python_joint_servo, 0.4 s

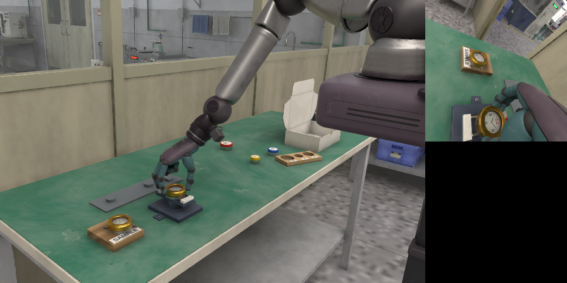R joints 26 81 34 96 -32 -5 -45, 522 119 869, 0 0 -100, 59 81 0, 49, tips 15 13 124, 23 78 125, 6 78 125, -10 40 61, -21 40 55. Torso joints 898. Base. Camera -116 792 1303, 58 -75 -31, -78 -62 4
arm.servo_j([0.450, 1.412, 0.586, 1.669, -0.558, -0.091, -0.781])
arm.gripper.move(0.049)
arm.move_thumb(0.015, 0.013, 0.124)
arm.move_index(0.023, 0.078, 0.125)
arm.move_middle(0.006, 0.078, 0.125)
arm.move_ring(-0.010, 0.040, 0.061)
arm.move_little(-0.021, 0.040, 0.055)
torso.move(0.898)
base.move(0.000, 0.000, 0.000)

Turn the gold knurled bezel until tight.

arm.servo_j([0.108, 1.296, 0.330, 1.798, 0.140, -0.552, -0.555])
arm.gripper.move(0.035)
arm.move_thumb(0.017, 0.044, 0.117)
arm.move_index(0.022, 0.062, 0.123)
arm.move_middle(0.005, 0.063, 0.121)
arm.move_ring(-0.010, 0.041, 0.057)
arm.move_little(-0.021, 0.040, 0.053)
